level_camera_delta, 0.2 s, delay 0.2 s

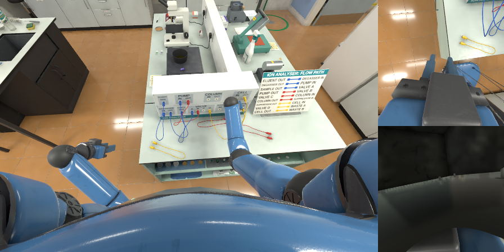R 321 776 574, 43 81 41, 86 -50 7, 14. L -387 643 255, 11 87 49, 97 0 -22, 30. Base. Camera 1669, 0 87 50, 100 0 0

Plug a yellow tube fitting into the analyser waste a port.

R499498498500500500515 L500500499 B499500500
